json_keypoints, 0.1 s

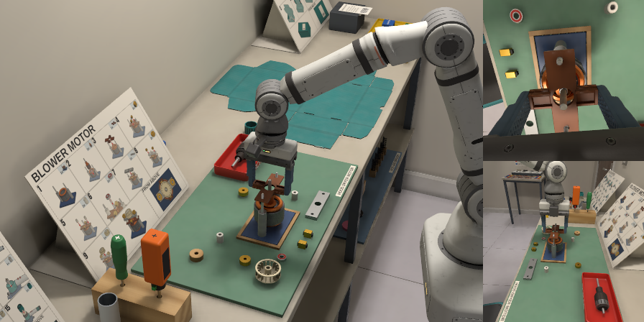R 549 39 132, 0 0 -100, 97 -25 0, 77. Camera 421 1345 1067, 12 -82 -55, -99 -14 0
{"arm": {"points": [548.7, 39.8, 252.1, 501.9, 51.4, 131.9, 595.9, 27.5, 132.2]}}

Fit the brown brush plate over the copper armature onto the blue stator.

{"arm": {"points": [548.7, 39.9, 248.5, 506.9, 50.2, 128.4, 591.1, 28.7, 128.7]}}
